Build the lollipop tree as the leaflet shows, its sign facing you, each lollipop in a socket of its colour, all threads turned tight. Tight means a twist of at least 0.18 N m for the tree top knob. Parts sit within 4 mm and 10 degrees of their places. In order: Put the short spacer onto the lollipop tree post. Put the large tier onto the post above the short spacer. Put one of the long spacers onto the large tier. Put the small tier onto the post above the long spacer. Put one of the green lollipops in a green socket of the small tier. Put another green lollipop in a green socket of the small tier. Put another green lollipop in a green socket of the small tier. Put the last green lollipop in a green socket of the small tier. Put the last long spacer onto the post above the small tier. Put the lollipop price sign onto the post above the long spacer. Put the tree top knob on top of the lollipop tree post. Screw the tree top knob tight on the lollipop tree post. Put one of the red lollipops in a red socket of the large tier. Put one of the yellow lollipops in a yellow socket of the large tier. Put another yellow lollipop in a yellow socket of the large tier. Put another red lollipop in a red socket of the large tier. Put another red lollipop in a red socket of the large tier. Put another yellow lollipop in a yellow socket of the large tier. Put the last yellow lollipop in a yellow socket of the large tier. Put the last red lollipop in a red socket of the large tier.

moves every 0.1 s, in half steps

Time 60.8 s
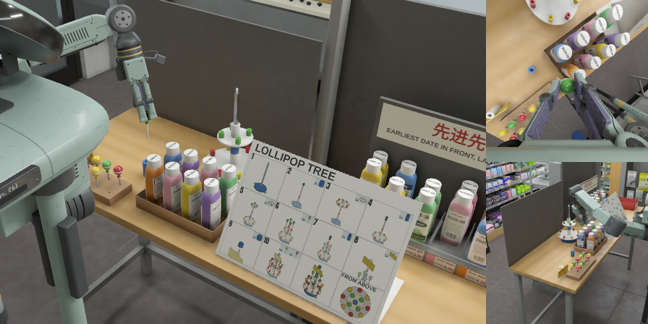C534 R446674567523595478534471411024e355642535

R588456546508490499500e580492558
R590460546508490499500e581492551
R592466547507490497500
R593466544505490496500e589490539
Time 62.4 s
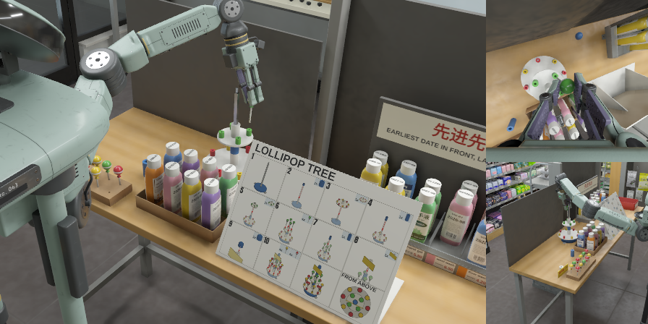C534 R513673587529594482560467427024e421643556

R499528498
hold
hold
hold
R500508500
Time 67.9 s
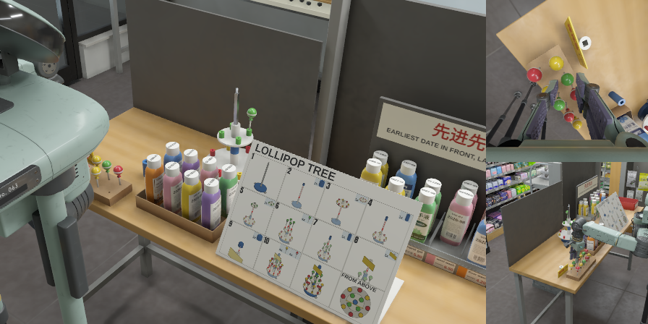C534 R385709585515599507588483544031e327660504

R504526505495500498500
R506532504
R505528502
R503520501
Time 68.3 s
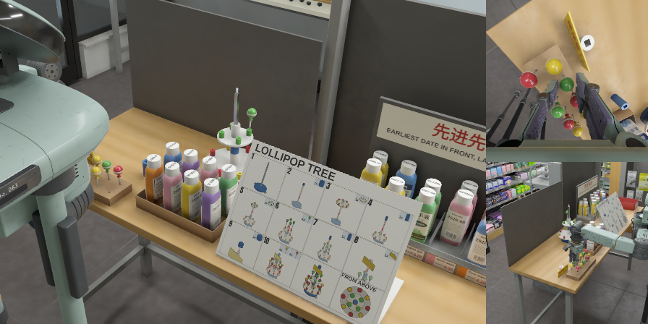C534 R386715586516599505588483545031e328663506

R501510502500500500487
hold
hold
hold
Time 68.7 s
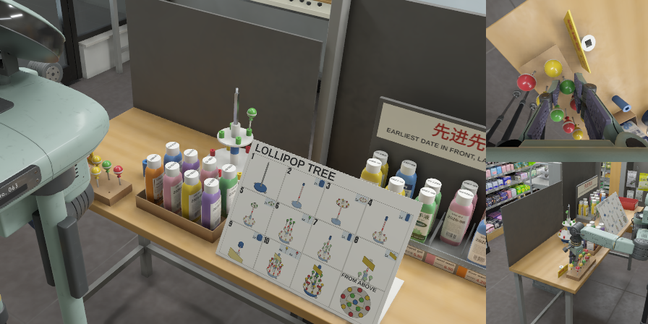C534 R386716586516599505588483545024e328664507

hold
R500476500
R502454499500500500492
R502450499
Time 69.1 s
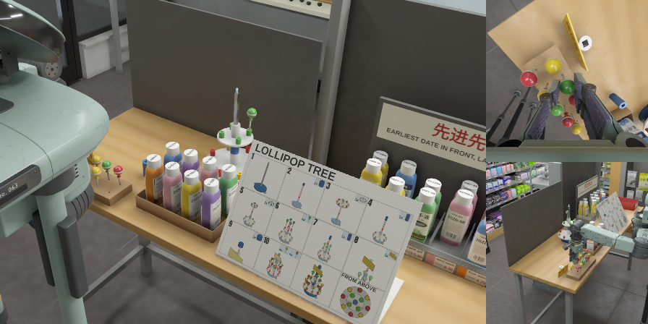C534 R386711586516599505588483545024e328661507

R509456501
R530466505
R556474510
R581476515503500501500
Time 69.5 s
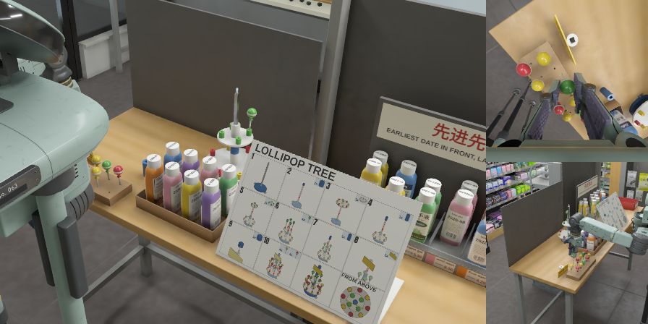C534 R392703587516599505588483545023e331656511

R600470518
R606466517502498499500
R606468516502498499500
R607468515
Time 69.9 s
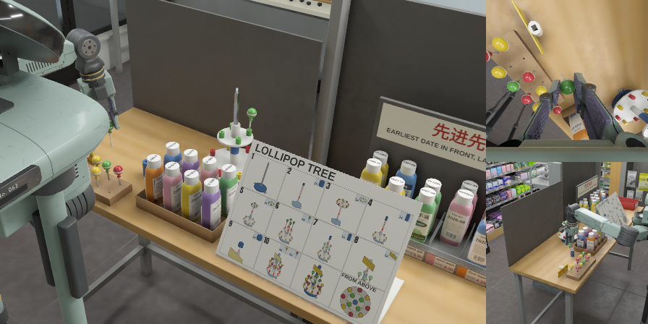C534 R415697590516599506588483545023e341649524

R609468514502500499500e562480563
R606470511e563504570
R605468509e568504567
R607468509500500500500
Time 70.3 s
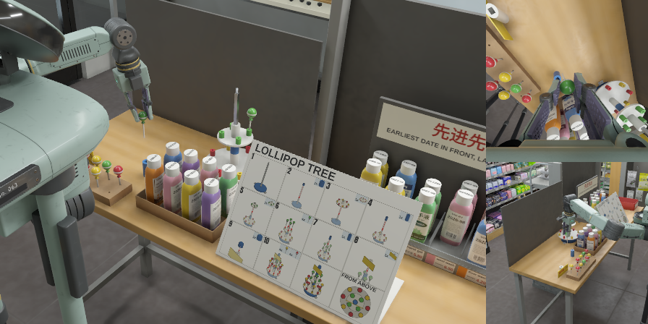C534 R439689593516599507588483545023e356647539

R605468505
R607468504500500500500e589500555
R608470506500500500500e595506554
R610472505498500501500e601492541
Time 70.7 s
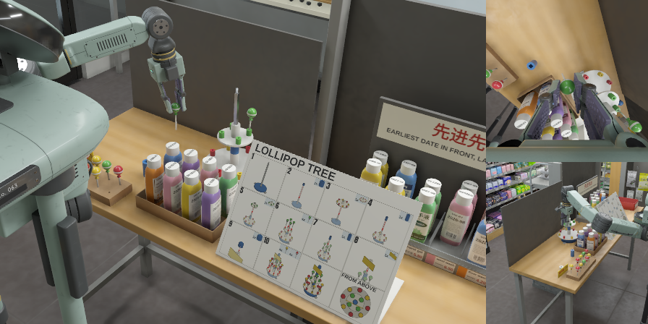C534 R463682594515599506588484545023e376645550

R607472502e599480527
R608474500e599484520
R608476501499502498500
R602478502
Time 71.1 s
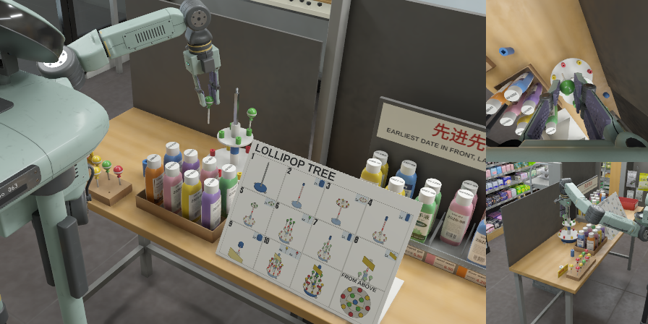C534 R486677595514599504588485545023e399642556

R590482503
R561494501501500497500
R531504502
R510506503
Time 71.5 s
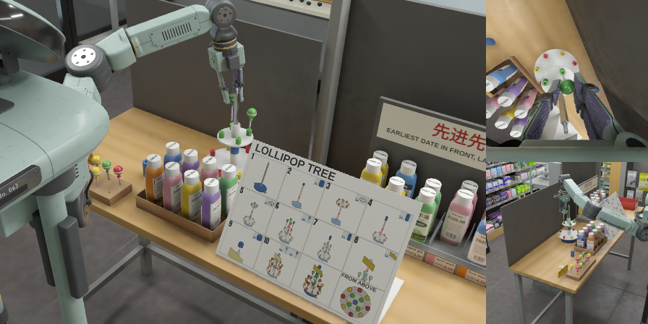C534 R500675595515599504588485545023e413641556

hold
hold
hold
R498508501499502498500
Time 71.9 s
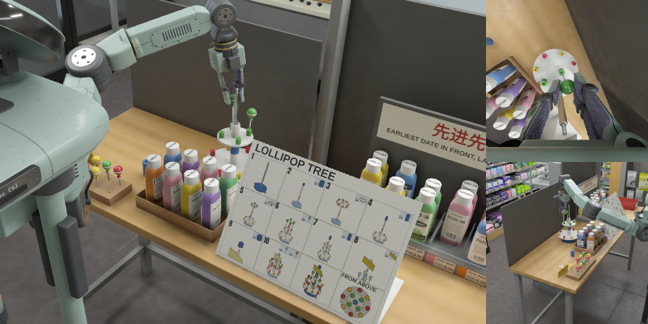C534 R500675595516599504588484545023e413641556

R498516501
R499520503497500499500
R498520501
R500518500
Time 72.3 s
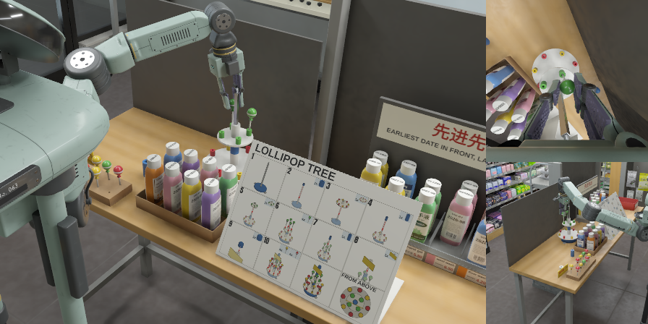C534 R500680595516599503588484545023e411644557

R500516500
R500512500
hold
R500500500
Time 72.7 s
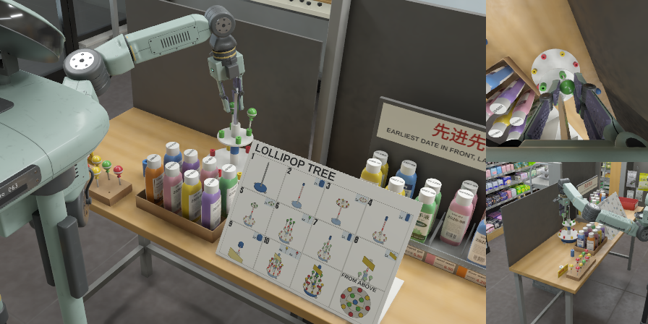C534 R500682595516599503588484545023e411644558

hold
hold
R500500500500500500510
R500500500500500500507
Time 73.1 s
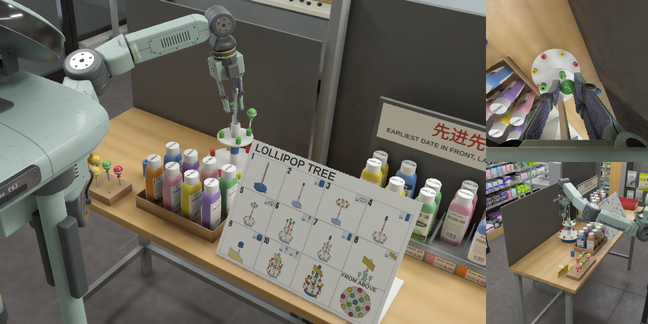C534 R500681595516599503588484545025e411644558

hold
hold
hold
hold
R498480501
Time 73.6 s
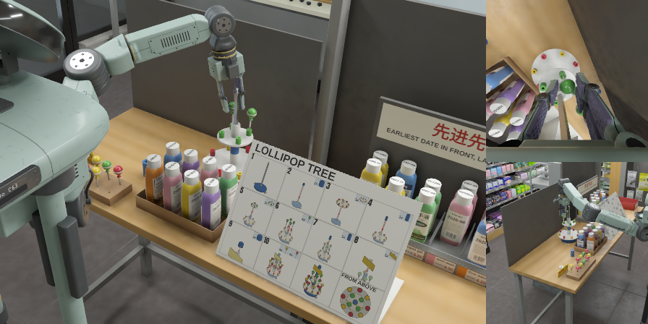C534 R500681595516599503588484545030e411644558

R496464500
R485464495500498500500
R470472490501494502500
R443476486501490504500
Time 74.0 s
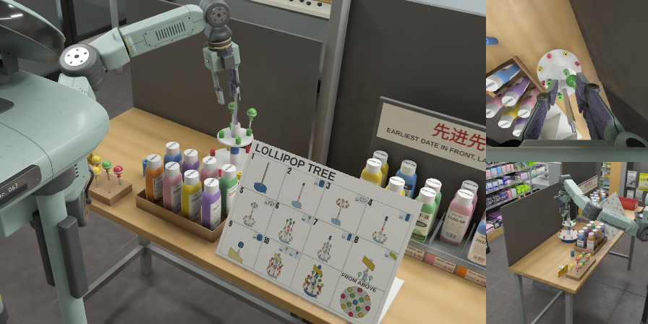C534 R495674594516599504587484547030e409641556

R416476480500486504500
R397482475498482505500
R391490475498482505500
R389502476498482505500
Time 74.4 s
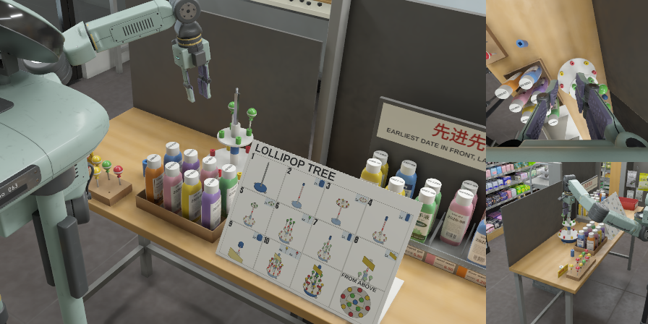C534 R473671589512599506580487558030e389637551

R391514475497482508500
R393526474497484508500e414510468
R393534476497486508500
R392542479495486509500
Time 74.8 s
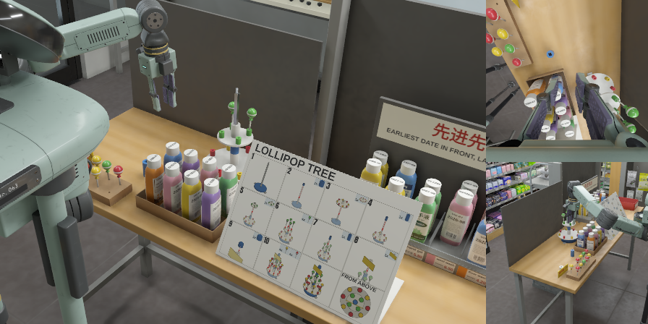C534 R450677583506600506573492567030e369638543

R396546477495486509500
R399548478496488506500
R400548478496490506500
R400548478495488504500
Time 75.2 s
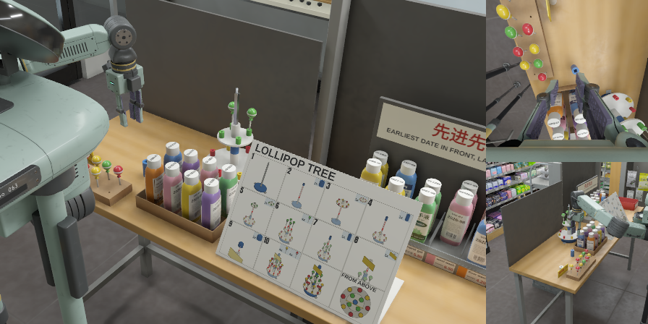C534 R427687578502600503567496574030e352643533

R400546478495488504500
R398546477497490503500
R400546476496490501500e437542435
R400546478496488501500
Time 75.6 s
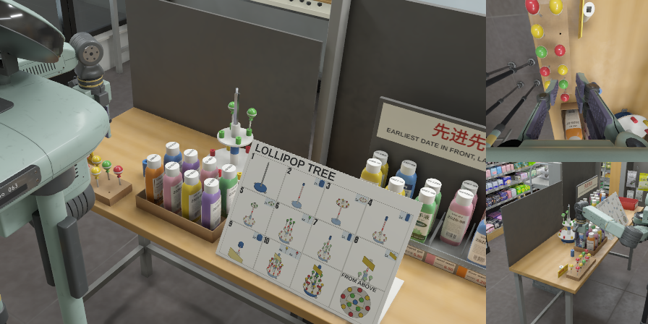C534 R405697573501600501561498579031e337650518

R403546479496488501500
R420538483498492501500
R443530486498494501500
R469528493499496503500
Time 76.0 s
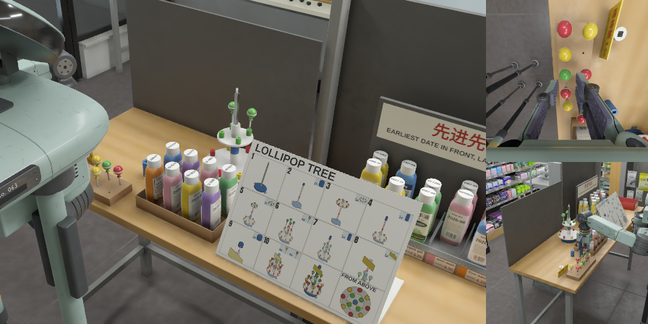C534 R390705570501600500556500583030e328657505

R490530497
R500520500
hold
hold
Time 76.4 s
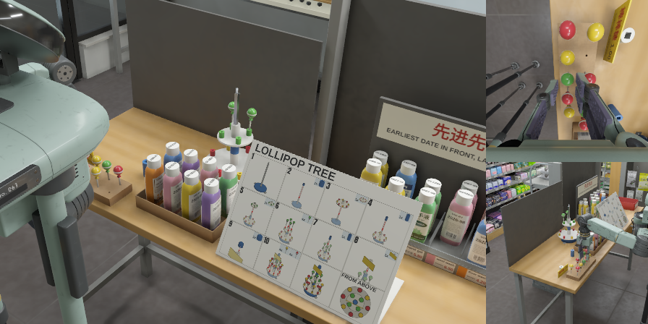C534 R389709570500600500555500583030e328659505

R499512503500500496500
R497526503500500494500
R499532503
R501528502499500498500
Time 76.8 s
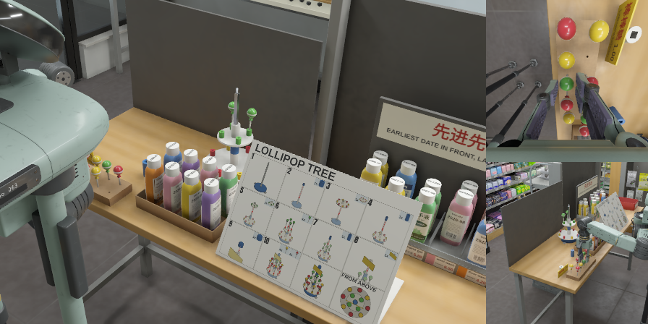C534 R389714570503600499556499583030e327662504

R500520500
R498510501502500499487
hold
R500498500500500500500
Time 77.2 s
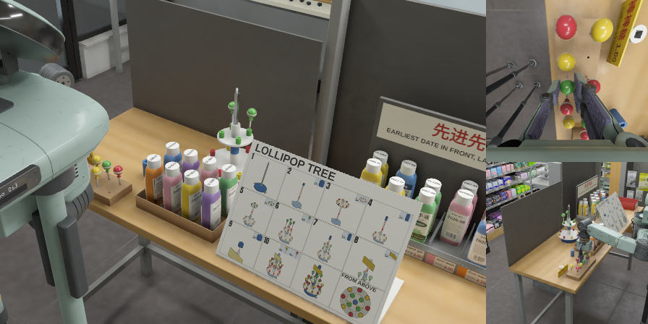C534 R389716570503600500556498583024e326664504

hold
hold
R500500500500500500492
hold
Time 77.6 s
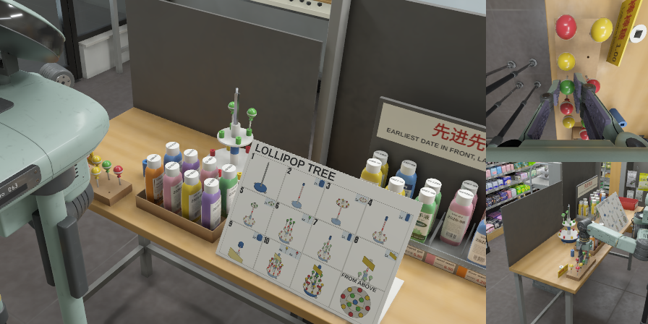C534 R389716570503600500556498583022e327664504

R500496500500500500504
R499480498
R502458499
R504438500
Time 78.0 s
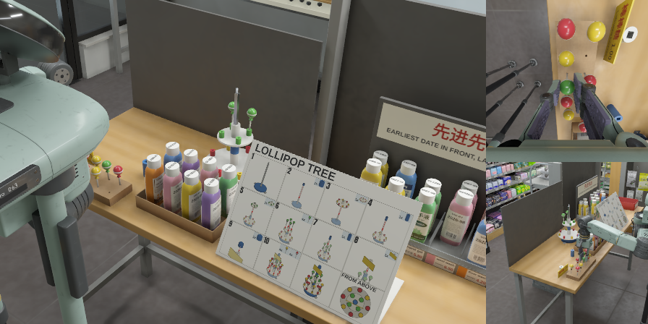C534 R389709570504600500556498583023e327661504

R512424502501502502500
R530420501504504505500e519458520
R551422503507506506500
R570430502507506506500
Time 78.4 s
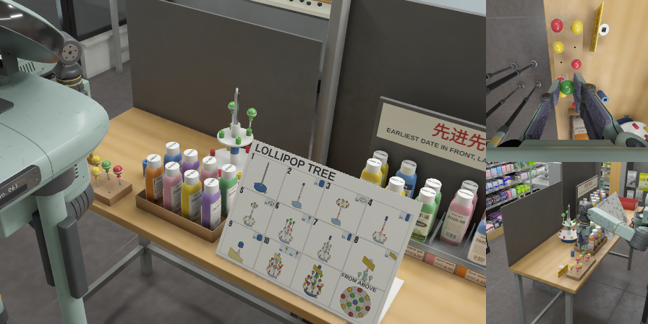C534 R397692571500600504558497581023e331652508

R582436499508506503500
R589442496507504501500
R594450492506502500500e547472557
R597460489503500497500e549492567
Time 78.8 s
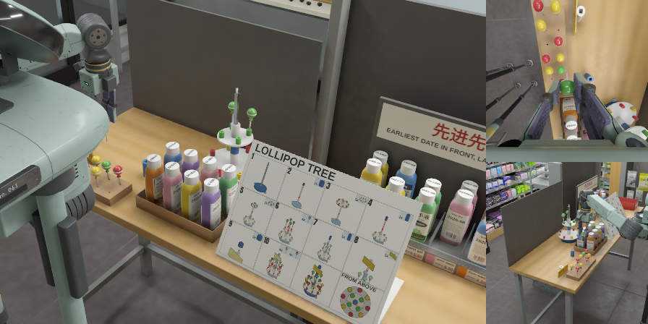C534 R417680569499600509560494579023e341642518

R600468486500502496500e552490565
R601472483500506494500e559494567
R605474483500510494500e564500569
R602480485500512494500e566492557
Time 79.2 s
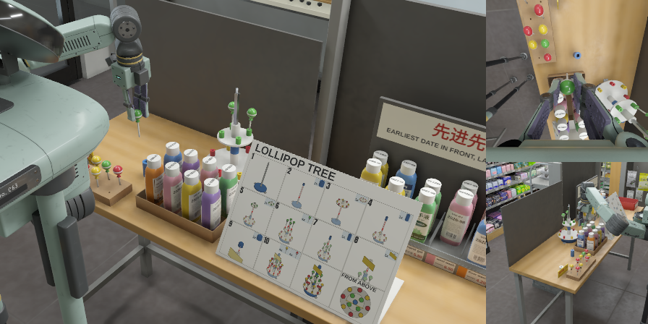C534 R440674566503600508564492576023e354640533

R604480486500514494500e573480548
R605484488499514496500e578478544
R605488494499514496500
R607492502499514496500e590488541
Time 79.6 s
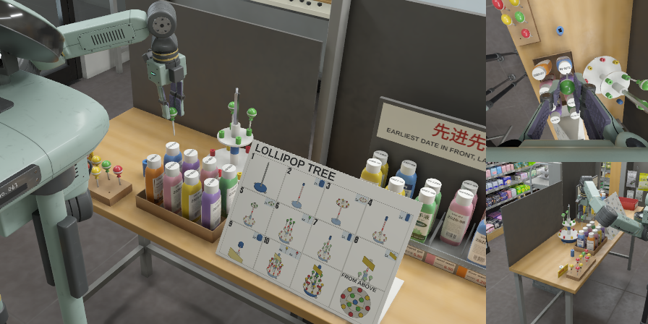C534 R463671564506600506572492569023e372636543

R604496507499512498500e600512550
R605500514499508503500e607516547
R603506521500504504500e607502530
R603508525500502504500e609496519
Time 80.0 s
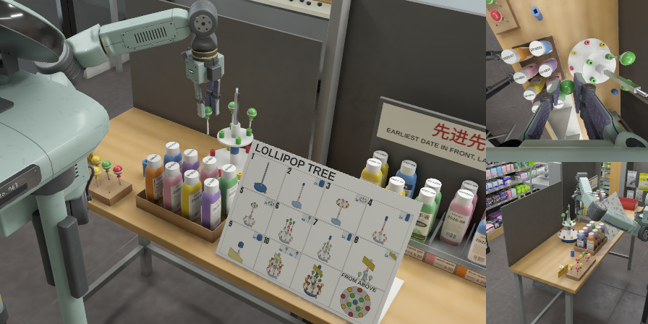C534 R486671567503600504576495565023e395637553

R601510530501500504500e608500510
R586510532501498504500
R568512529501498504500
R544514519
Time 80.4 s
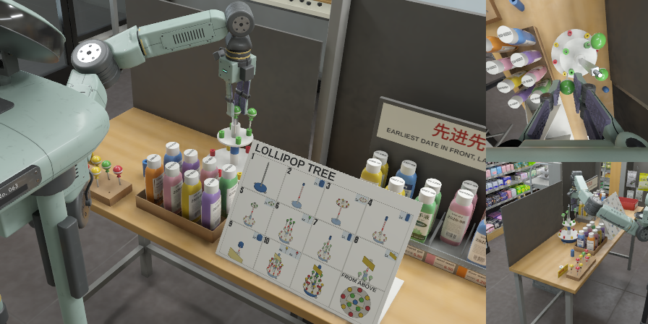C534 R504673573499600503575498566023e417637554

R522516513503500501500
R507510506
R501504502500500500500
hold
hold
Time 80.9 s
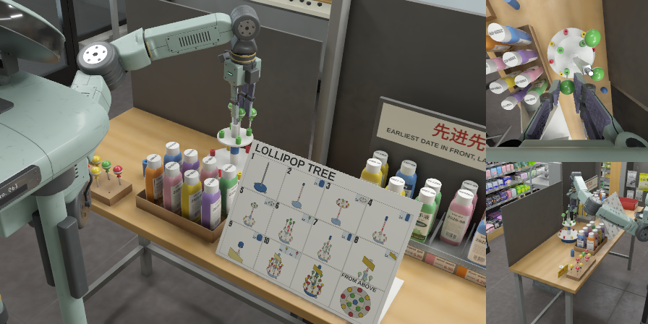C534 R505675574499600504575498566023e421638554

R498506501
R497514499499500498500
R498520501
R498520501
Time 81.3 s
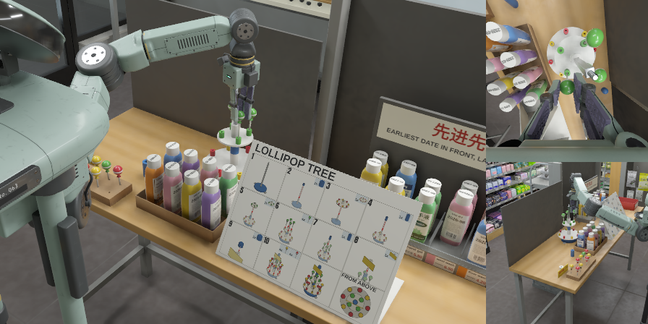C534 R505678574500600504575497566023e419639555

R498520501
R498518501
R499510503
R500504500
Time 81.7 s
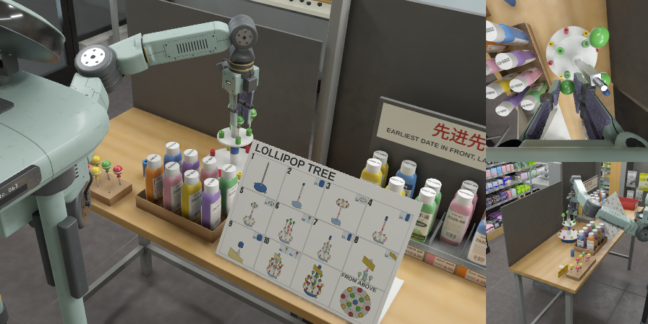C534 R505681574500600504575498566023e418641555

hold
R500500500
hold
R500500500500500500510
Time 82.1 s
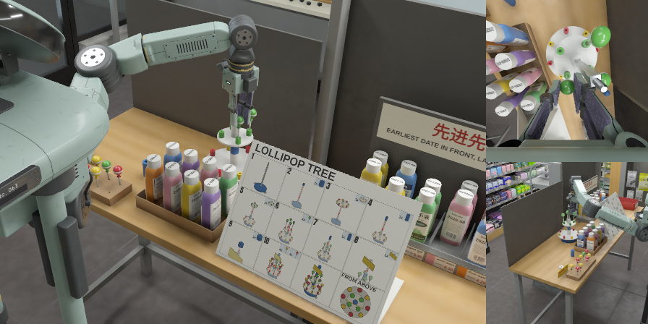C534 R505681574500600504575498566023e418641556

R500500500500500500508
hold
hold
hold
hold
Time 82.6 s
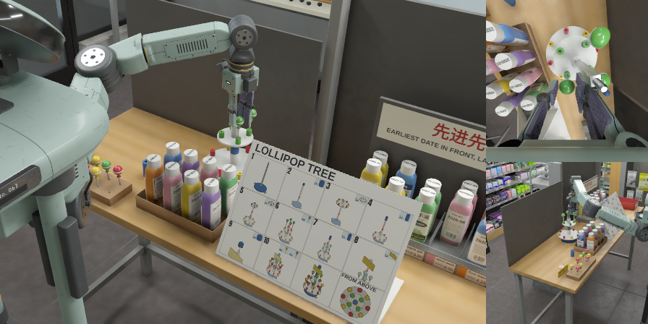C534 R505681574500600504575498566031e418641556

R500480500
R499464498
R490462491501502497500
R474472484500506494500
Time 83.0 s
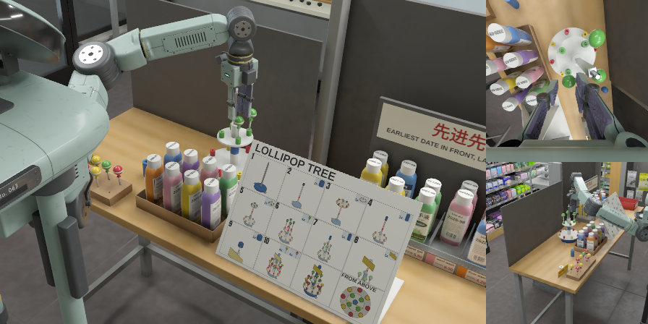C534 R503675573501600504576496565031e418638554

R447476476496512484500
R423482469494518479500
R403496472493518477500e368538504
R397512479492518480500e366558500
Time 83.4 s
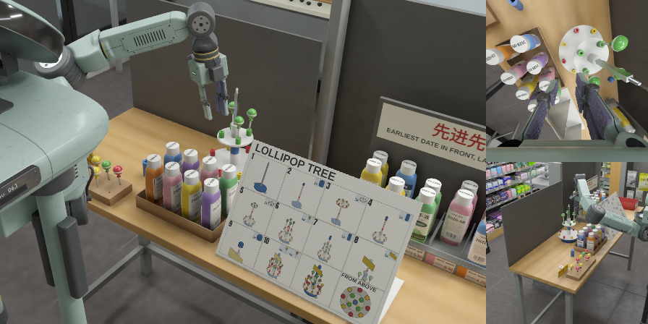C534 R486672567517599500582486556031e395641555

R395528491489518483500
R397538496487518484500
R399544502488516486500
R398546503488516486500
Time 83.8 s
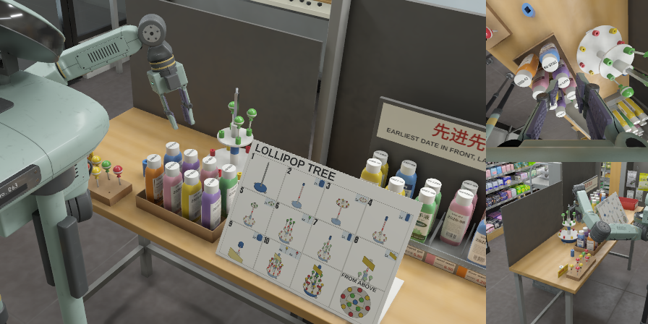C534 R463681566529595490586479546031e369657551

R399544502488518486500
R398544503488518487500e416570452
R399544502487518488500e427552448
R401546501485518489500e431538442
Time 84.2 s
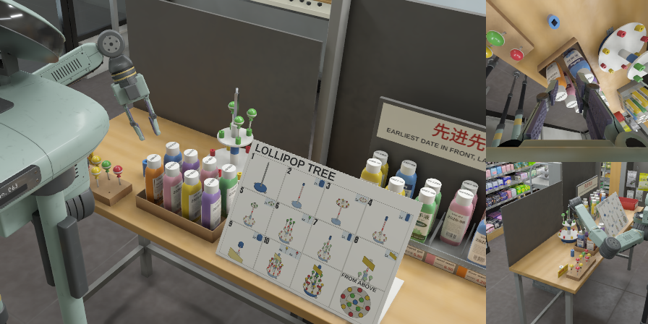C534 R441690567536590476589473537031e350673541

R401546501485516491500e437522439
R401548501486514493500e445506438
R401548501486512493500e452498440
R406546501487512494500e460482445
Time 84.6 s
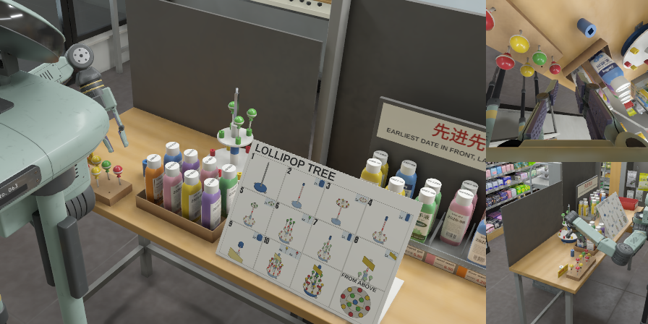C534 R419701567540584463591470530031e338676527

R423538501488510496500e472476457
R444530501490506497500e485472474
R475530502496504500500e496474489
R499528503e499490496
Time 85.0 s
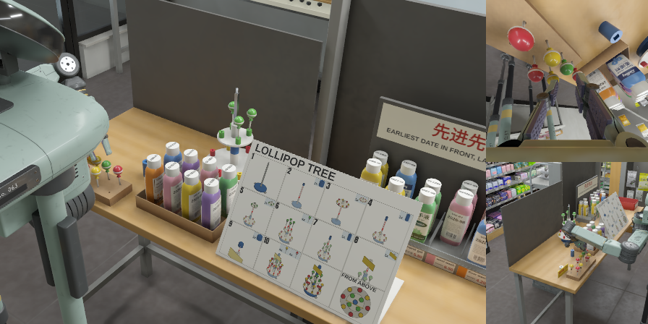C534 R410708567540581457591470528031e333671521

R505518502
hold
hold
R500500500
R500502500
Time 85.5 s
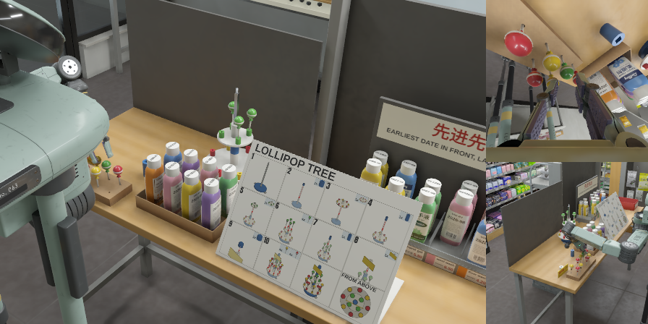C534 R410709567539581457591471528031e334671521

R503514501501500497500
R505526502502500495500
R508528503502500495500
R508526503
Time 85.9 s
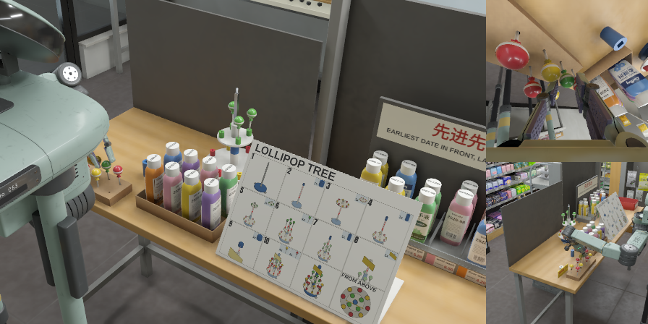C534 R411715568542581458590467527031e333675521

R505518502
R503512503500500500487
hold
R500498500
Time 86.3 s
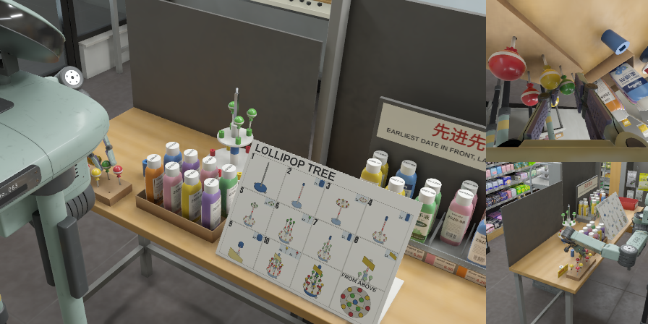C534 R412717568542581458590467527025e334676521

hold
hold
hold
hold
R500500500500500500490
